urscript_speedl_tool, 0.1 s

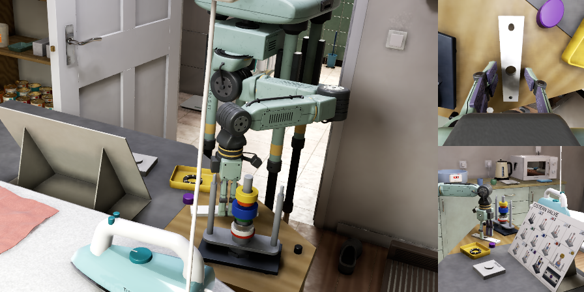R 75 730 1180, 0 100 0, -13 0 99, 54. Camera 760, 3 43 90, 100 -8 0

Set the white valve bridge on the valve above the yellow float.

speedl(in_tool([0.004, 0.002, 0.023, 0.00, 0.00, 0.00]), a=5)
rq_move(141)
